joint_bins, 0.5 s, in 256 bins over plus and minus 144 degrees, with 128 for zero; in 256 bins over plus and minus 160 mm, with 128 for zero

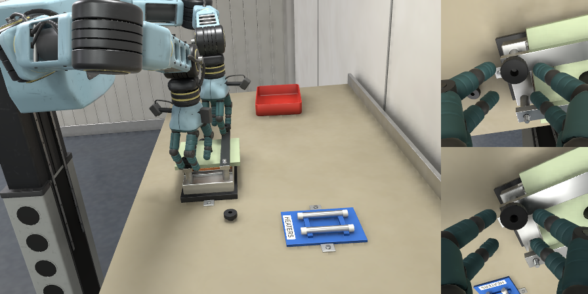R joints 105 46 -119 133 85 -70 17, 328 -136 99, 0 0 -100, 37 93 0, 37, tips 19 -26 131, 19 27 131, -19 26 131, -19 -27 131. L joints 81 30 -93 115 -101 86 -17, 375 51 99, 0 0 -100, -21 -98 0, 38, tips 18 27 131, 19 -27 131, -19 -26 131, -19 27 131. Torso joints 779. Base. Camera 459 -1001 530, -7 90 -42, 99 4 -9

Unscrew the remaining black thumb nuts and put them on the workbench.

127 131 129 132 125 127 186 84 128 128 128 128 128 128 128 128 128 128 128 128 130 129 126 126 129 126 69 86 128 128 128 128 128 128 128 128 128 128 128 128 129 128 128 128
